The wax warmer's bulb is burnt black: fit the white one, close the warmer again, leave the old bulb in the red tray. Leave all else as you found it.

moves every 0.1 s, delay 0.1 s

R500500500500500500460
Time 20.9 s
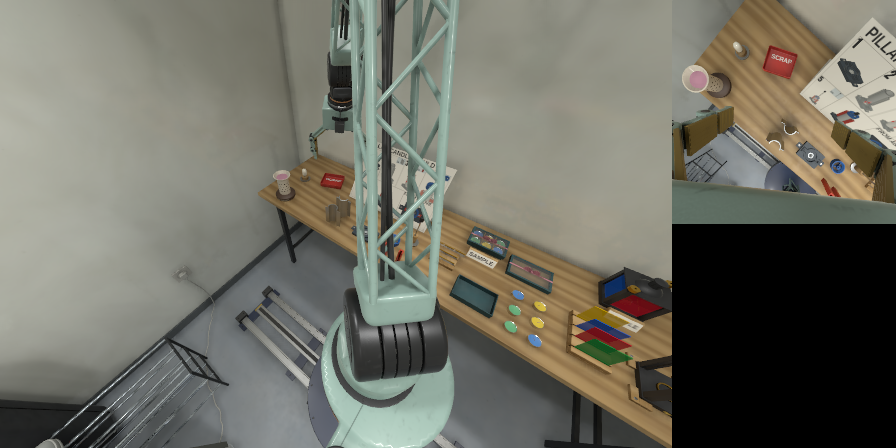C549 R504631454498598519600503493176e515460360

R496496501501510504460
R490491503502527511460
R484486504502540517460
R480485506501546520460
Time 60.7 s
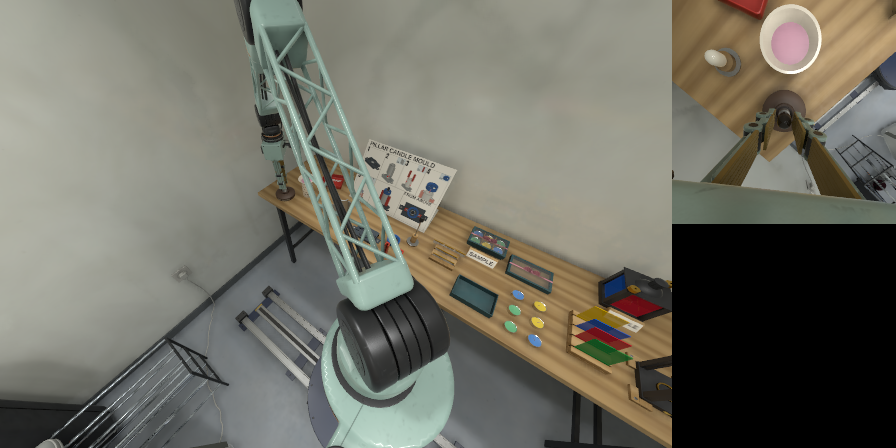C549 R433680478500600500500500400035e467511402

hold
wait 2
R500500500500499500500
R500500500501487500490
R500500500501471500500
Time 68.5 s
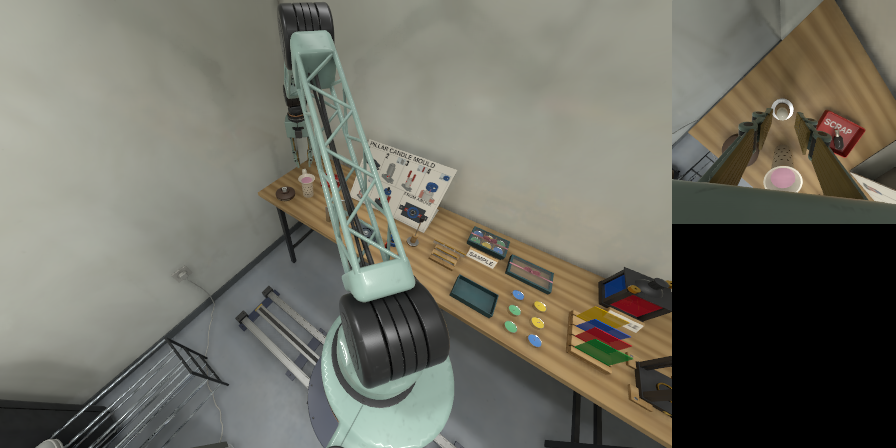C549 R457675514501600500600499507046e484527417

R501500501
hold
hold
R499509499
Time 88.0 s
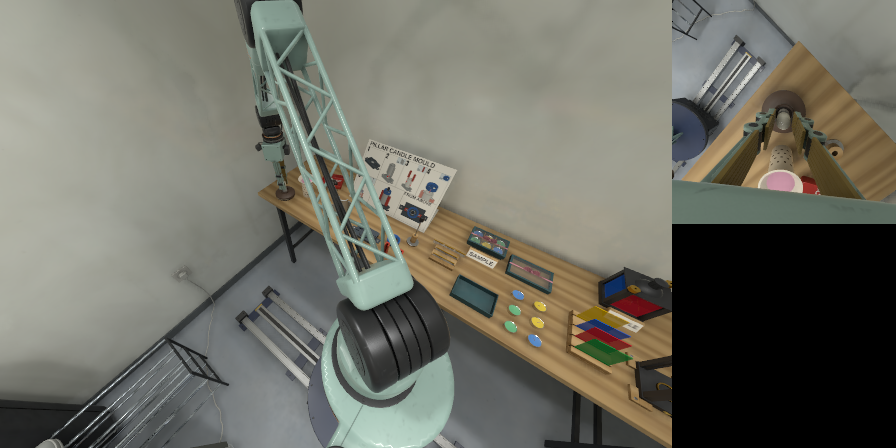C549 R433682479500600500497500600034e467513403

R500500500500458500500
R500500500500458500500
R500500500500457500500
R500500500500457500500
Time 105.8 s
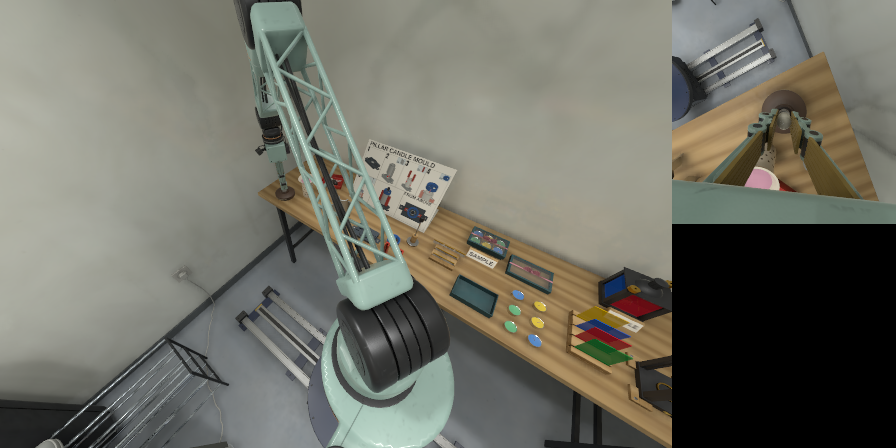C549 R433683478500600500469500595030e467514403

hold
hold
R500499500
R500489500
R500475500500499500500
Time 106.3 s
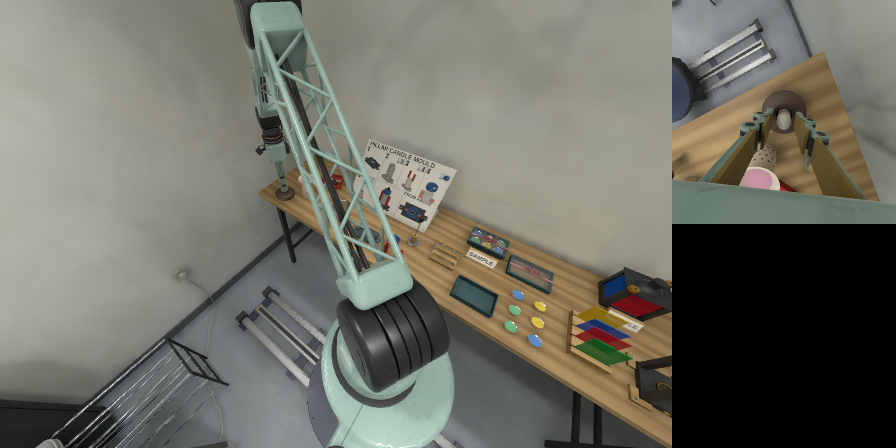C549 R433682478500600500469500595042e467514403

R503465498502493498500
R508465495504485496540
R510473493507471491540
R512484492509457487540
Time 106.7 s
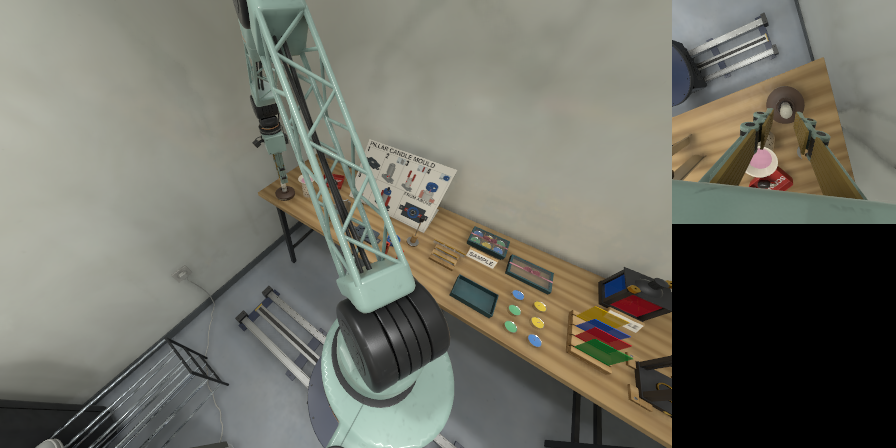C549 R435669477503600505455497589042e468504397

R510494491509448484540
R512496491507445482540
R511497491505445481538
R511498491503446480500
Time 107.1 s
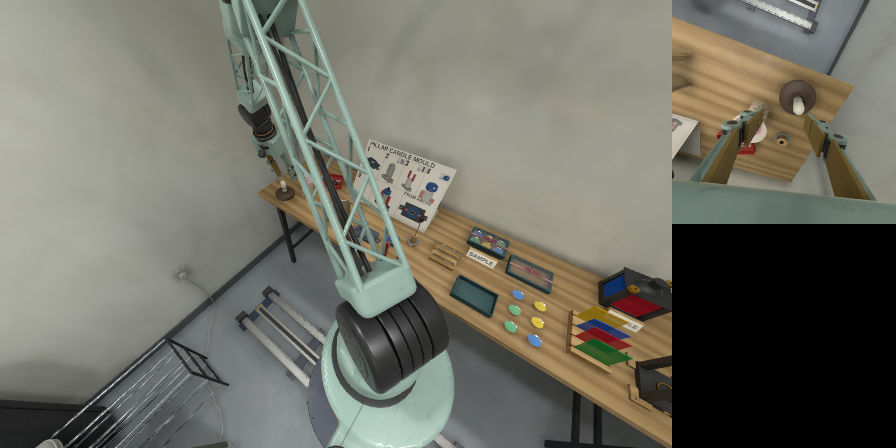C549 R440665474514596523406505535088e465495388

R512499491501447479500
R512499491499448479500
R512501490498449477500
R512502490497450475500
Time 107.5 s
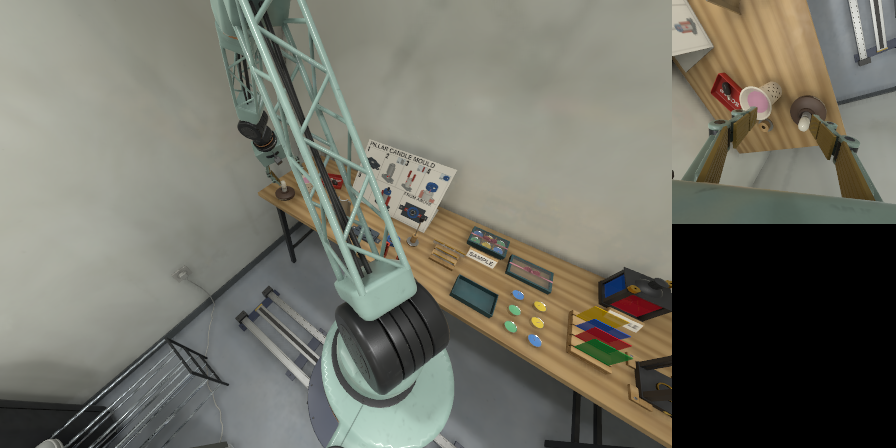C549 R445665470517591537414532460104e464490382

R511501490497451473500
R512501491497452471500
R511502491497454470500
R511503491497454468500
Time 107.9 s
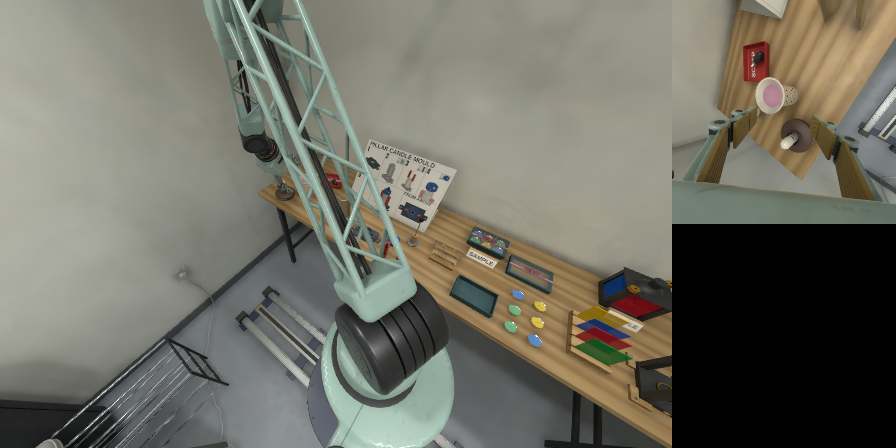C549 R450665466521585548479551417104e462489379

R511503491498455466500
R511502491499456465500
R510503491499457465500
R511504491500458465500
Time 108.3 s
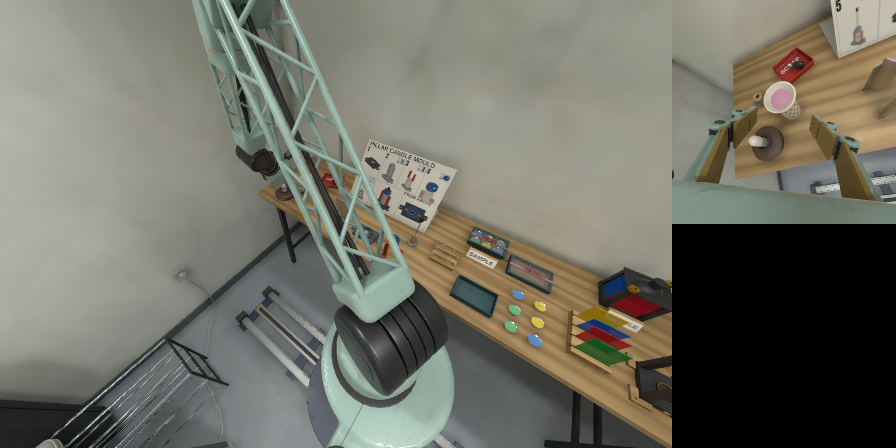C549 R455666462524576561558539428104e457491378

R510504492501460467500
R508503492501465471500
R506502495501477481500
R502501498501491492500
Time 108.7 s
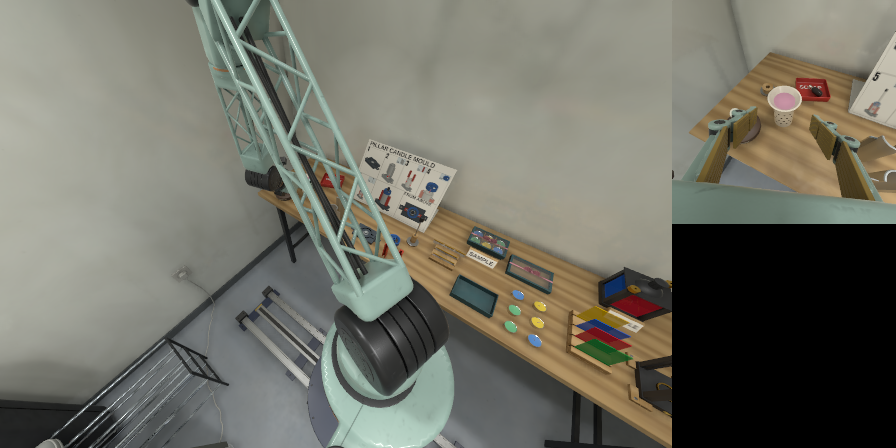C549 R458668458518566573596503474104e454495381

hold
hold
hold
hold
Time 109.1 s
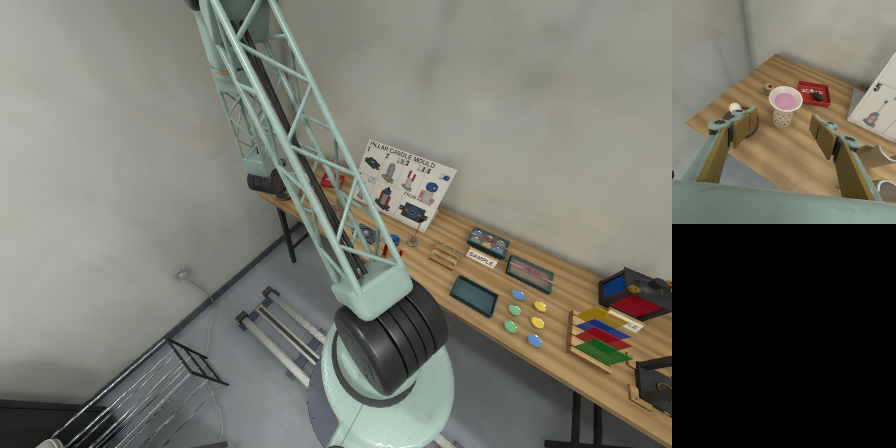C549 R459668458518564574597500477104e453497382

R502510508500500500494
R504521517
R507531525
R508533527
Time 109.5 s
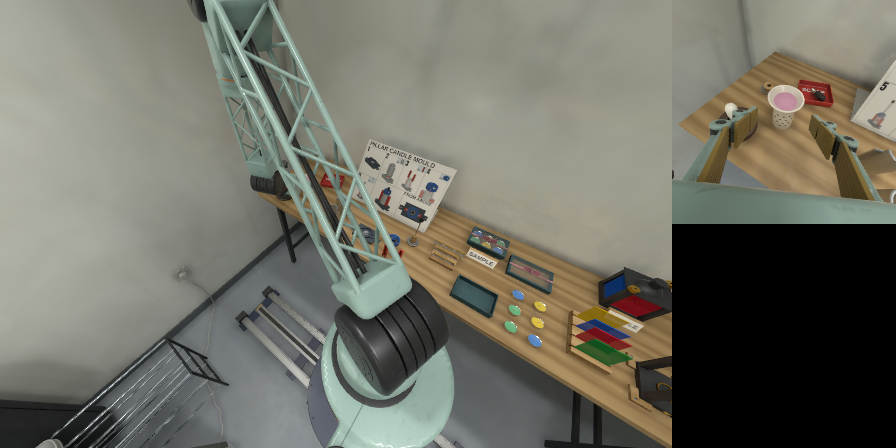C549 R460674463518565574597500477099e453500385

R507531526
R506526524
R505520520
R505518519
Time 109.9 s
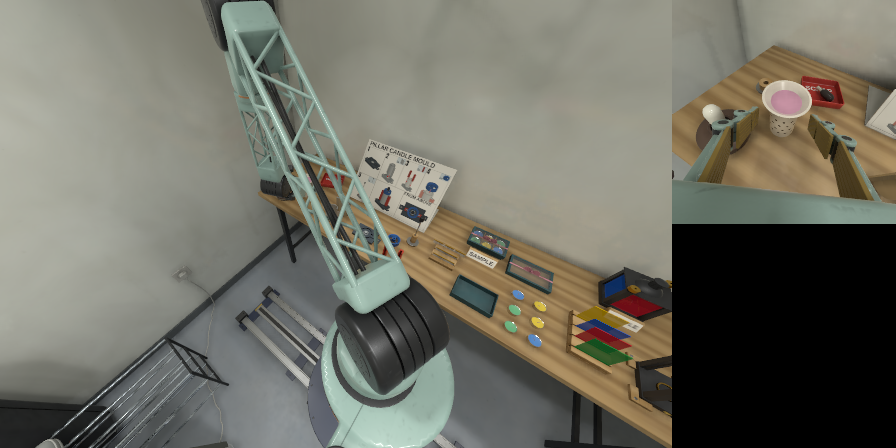C549 R462685474518564574597499476098e454513397

R505516519
R504514516
R502509510
hold
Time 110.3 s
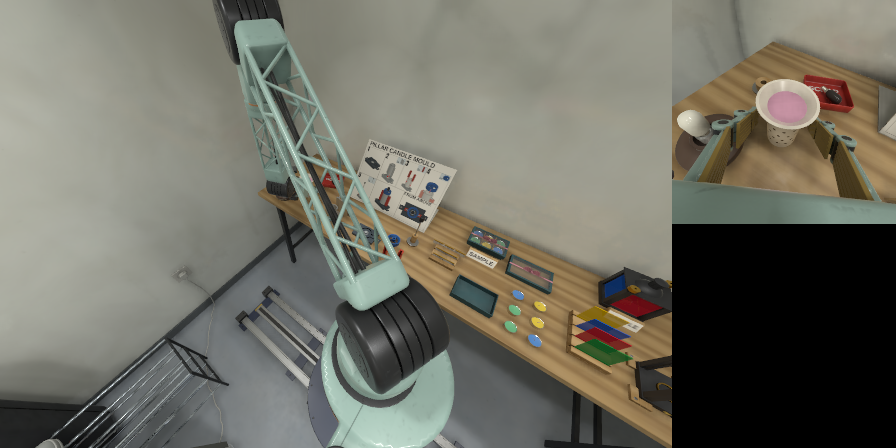C549 R464692481518564574597500476098e457520403

hold
R500499500500500500460
R500500500500500500460
R500500500500500500460
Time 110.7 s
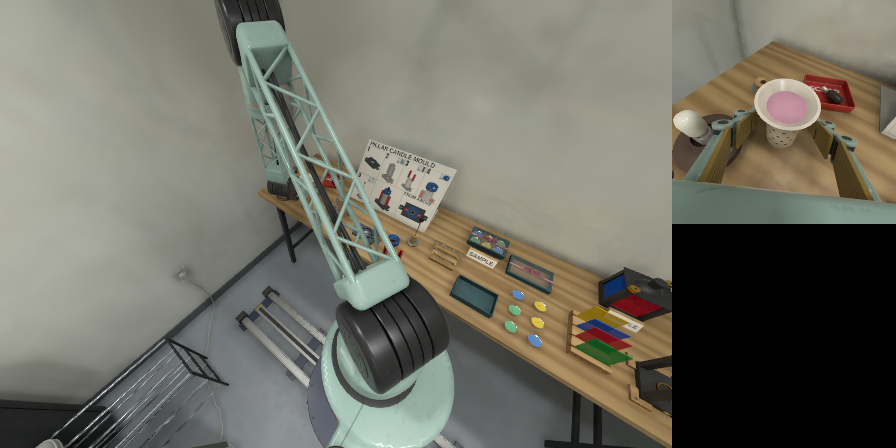C549 R464692481518564574597500477098e457521403

R500500500500500500460
R500500500500500500461
hold
hold
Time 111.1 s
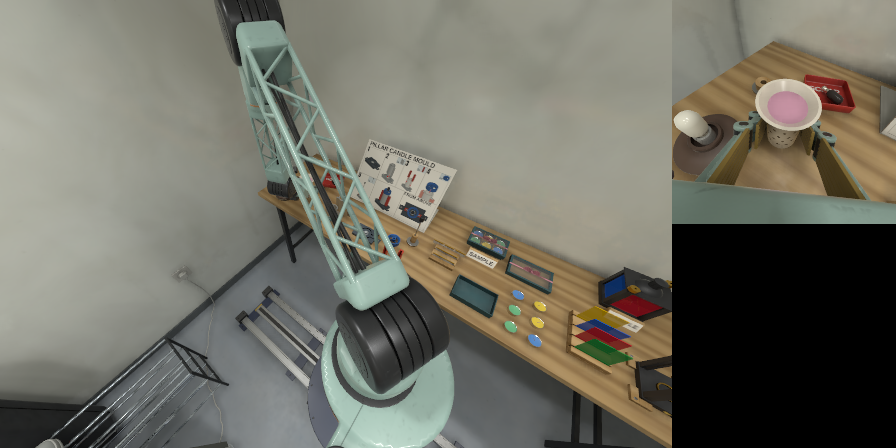C549 R464692481518564574597500477056e457521403

hold
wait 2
R500485500500499500500
R500469500500498500500
R500453499499497500500
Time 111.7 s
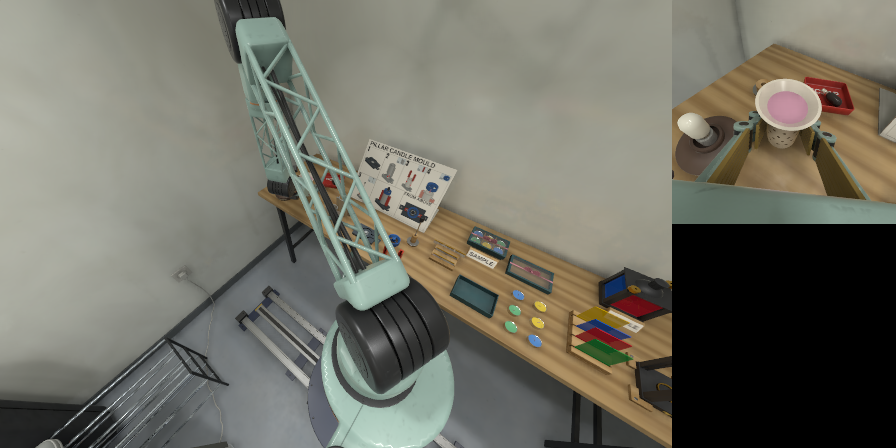C549 R464689481517564575597500478056e458520402

R499447500499497500500
R495445500500497500500
R488448499500497500500
R473462499500497500500
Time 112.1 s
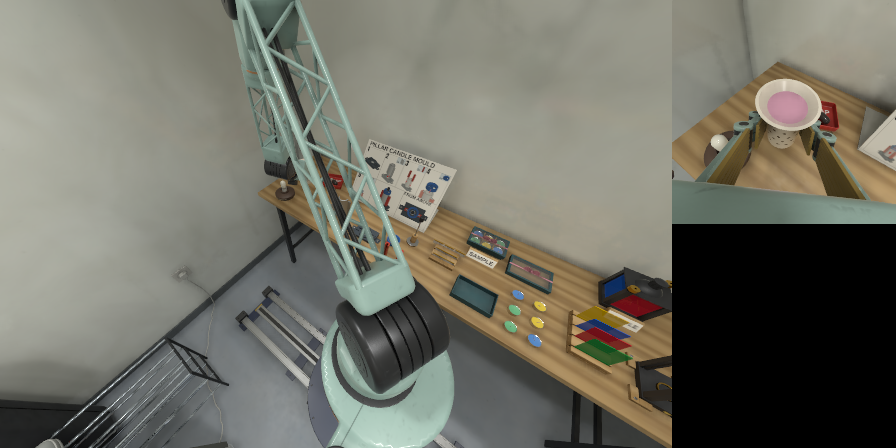C549 R463667481513565575598500482056e465501392

R458476499500497500500
R448491499501497500500
R446499499501496500500
R453503499501496500500
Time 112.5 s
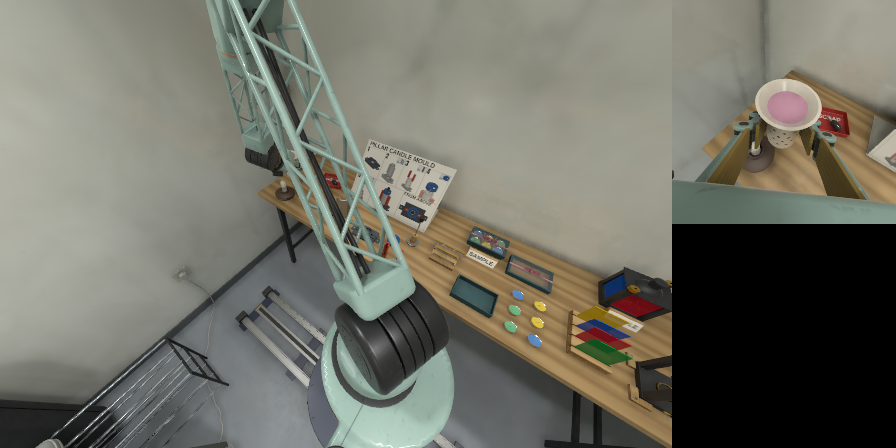C549 R445659480511565575599500486056e460493382

R464503499501496501500
R480501499
hold
hold
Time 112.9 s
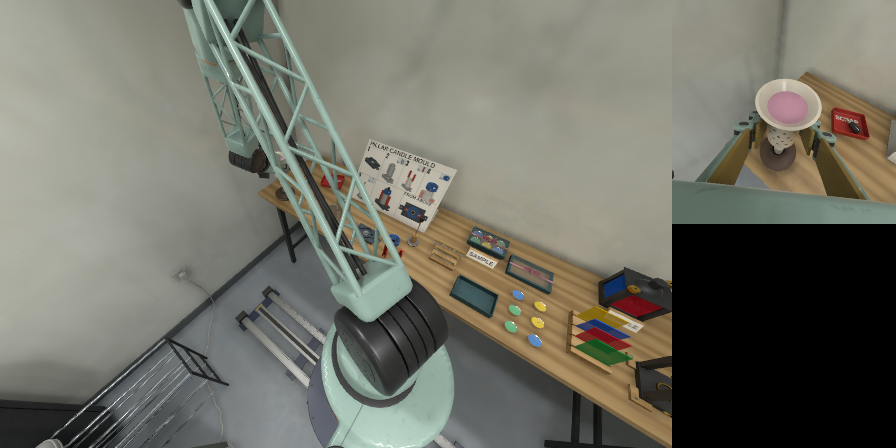C549 R433660480508564576599500490056e451496380

hold
R500500500
hold
R500502500
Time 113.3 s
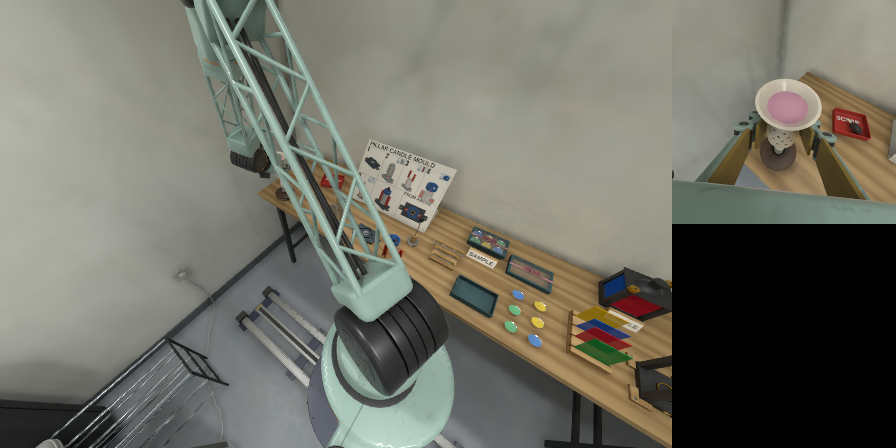C549 R433660480507564576600500490056e452495380

R500512500
R500524500
R499535500
R500540499
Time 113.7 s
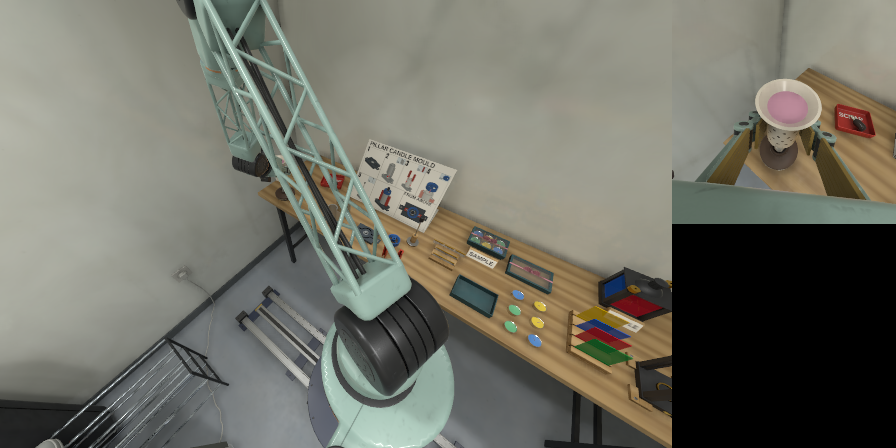C549 R433667480507565576599500490056e450499382

R500535499
R500526499
R500517499
R500513500
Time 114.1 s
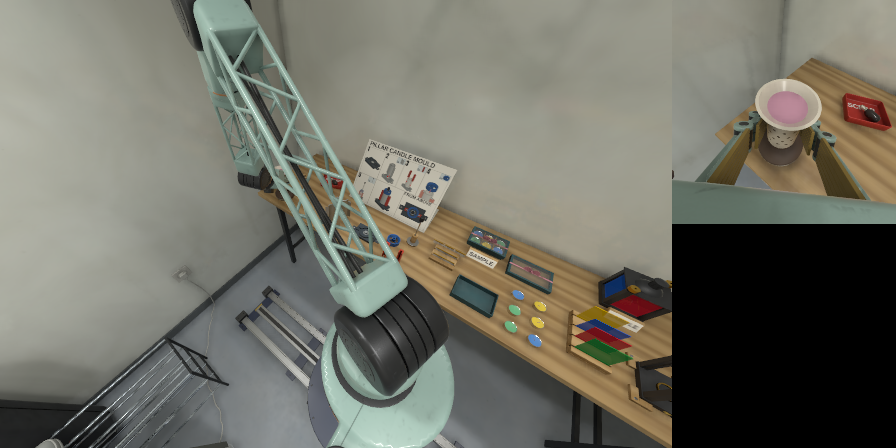C549 R433680480507564576600500490056e445511389

R500509500
R500506499
R500506499
R500506500
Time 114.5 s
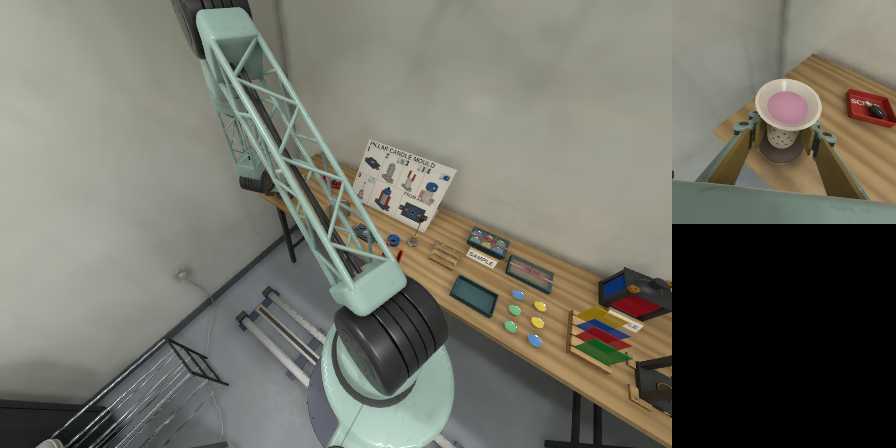C549 R433684480507564576600500490056e444515391

R499505500
hold
hold
R500500500500500500500
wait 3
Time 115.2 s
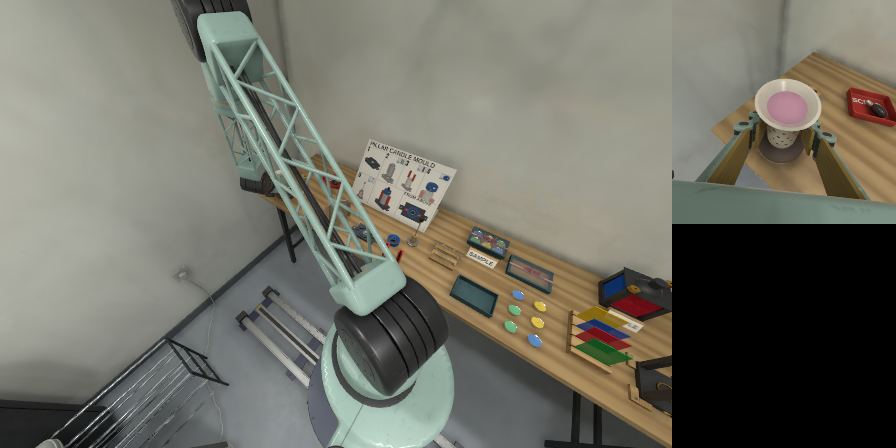C549 R433685480508564576600500490056e443516392

R500500500500500500540
R500500500500500500540
R500500500500500500540
R500500500500500500536
hold
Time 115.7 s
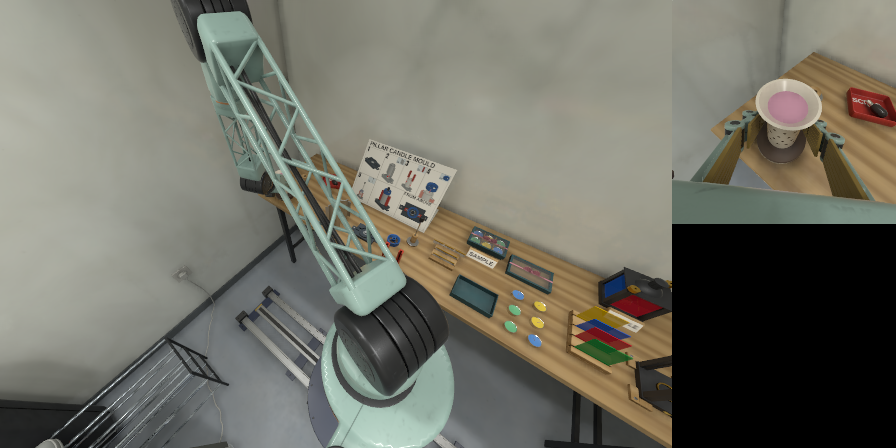C549 R433685480508564576600500490082e443516392

hold
R500496496
R498487486
R497476476
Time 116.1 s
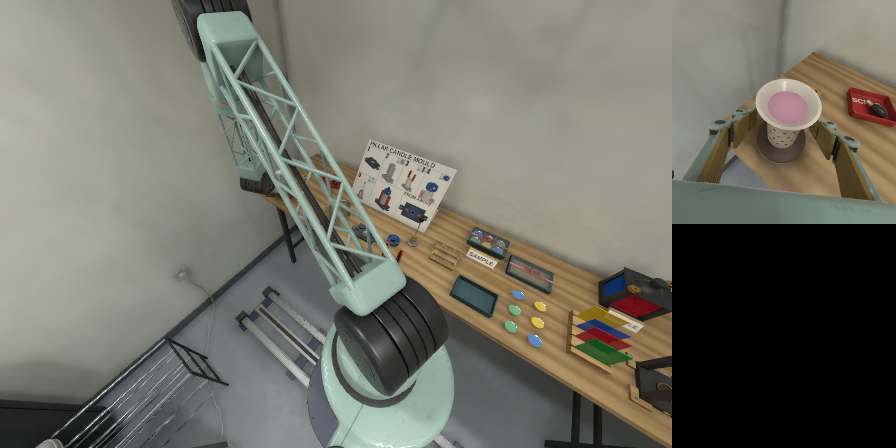C549 R433685479508564576600500490103e443516391

R496467468
R496461465
R496456466
R497458470
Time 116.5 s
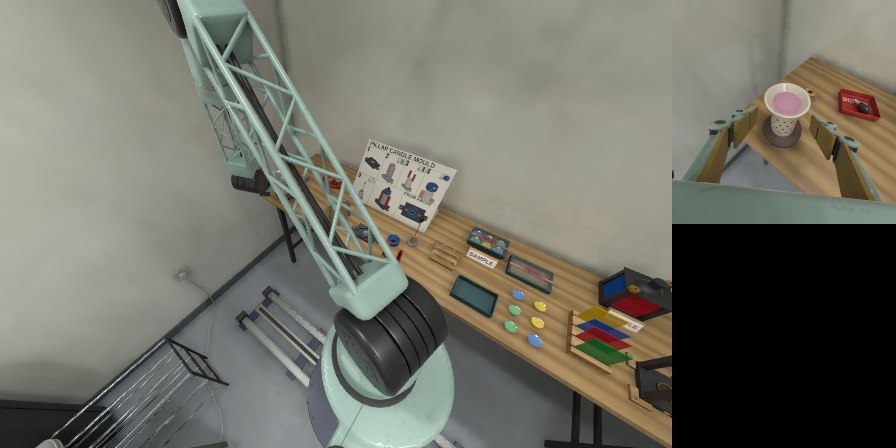C549 R431672467507564576600501491103e443503381

R498464475
R498475482
R499487491
hold
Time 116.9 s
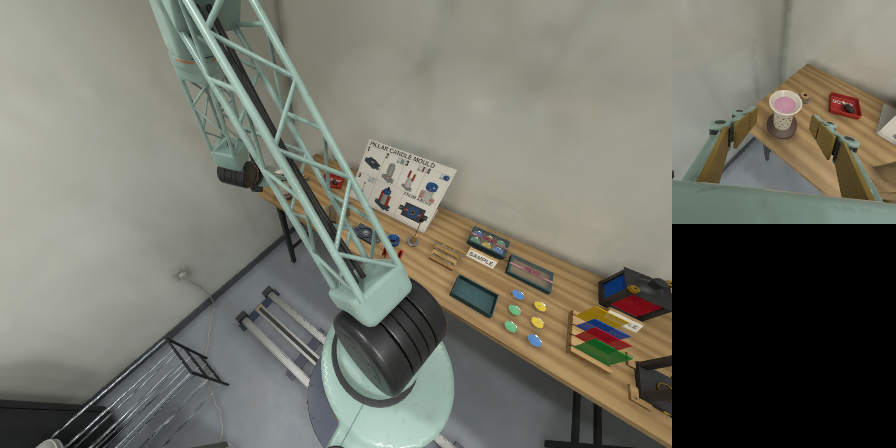C549 R430657457507564576600501491103e445489368

hold
hold
hold
hold
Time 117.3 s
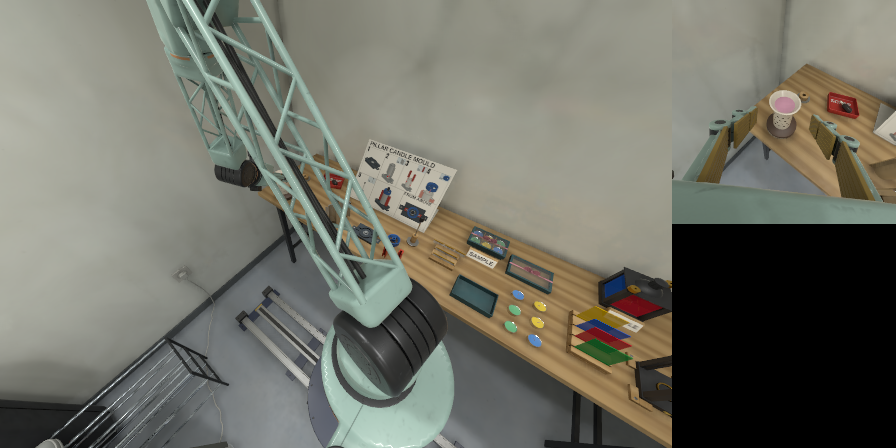C549 R430656456507564576600500490103e445489367

hold
hold
hold
hold
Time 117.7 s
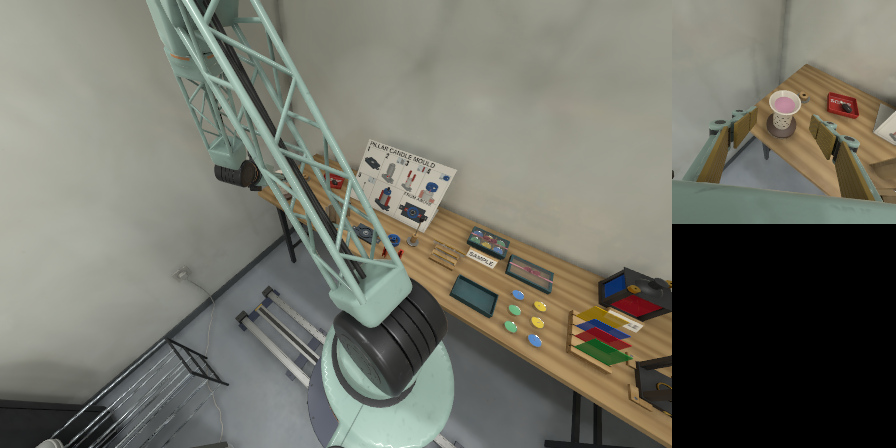C549 R430656456508564576600500490103e445489367

hold
hold
hold
hold
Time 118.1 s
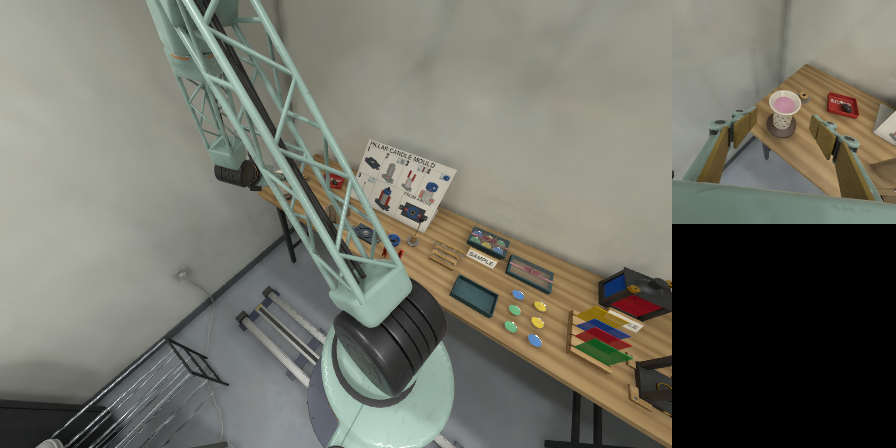C549 R430656456508564576600500490103e445489367

done
